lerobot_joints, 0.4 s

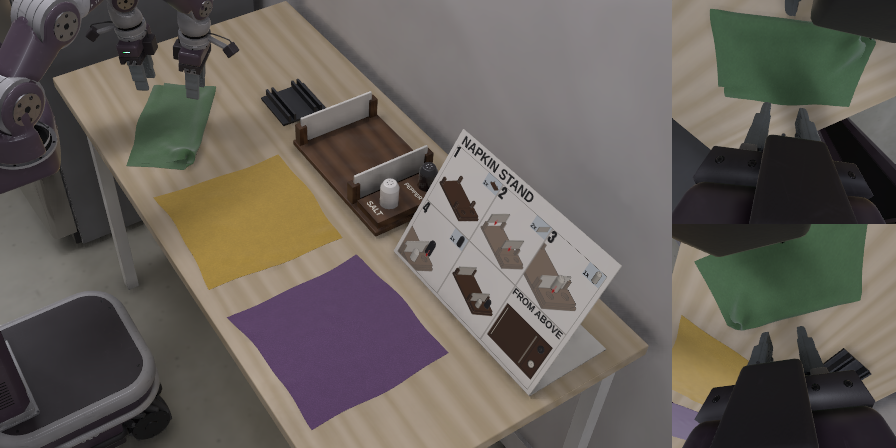R joints -23 51 18 69 6 44 -120, 493 16 125, -8 4 -100, 66 75 -2, 37. L joints -13 27 33 104 8 12 -37, 407 106 125, 7 -5 -100, -66 -75 -1, 37. Torso joints 784. Base. Camera -115 -1573 1404, 37 59 -72, 85 -53 0
{"right_j1.pos": -23.5, "right_j2.pos": 51.3, "right_j3.pos": 18.4, "right_j4.pos": 69.1, "right_j5.pos": 5.9, "right_j6.pos": 44.5, "right_j7.pos": -119.6, "right_grip.pos": 39, "left_j1.pos": -12.6, "left_j2.pos": 27.2, "left_j3.pos": 32.7, "left_j4.pos": 103.5, "left_j5.pos": 7.9, "left_j6.pos": 12.1, "left_j7.pos": -36.6, "left_grip.pos": 40, "t1.pos": 784.4, "forward.pos": 0.0, "left.pos": 0.0, "turn_left.pos": 0.0}

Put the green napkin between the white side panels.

{"right_j1.pos": -24.2, "right_j2.pos": 52.9, "right_j3.pos": 17.5, "right_j4.pos": 66.8, "right_j5.pos": 6.7, "right_j6.pos": 45.9, "right_j7.pos": -126.0, "right_grip.pos": 39, "left_j1.pos": -14.1, "left_j2.pos": 25.5, "left_j3.pos": 33.5, "left_j4.pos": 106.4, "left_j5.pos": 9.6, "left_j6.pos": 9.9, "left_j7.pos": -30.3, "left_grip.pos": 40, "t1.pos": 784.4, "forward.pos": 0.0, "left.pos": 0.0, "turn_left.pos": 0.0}
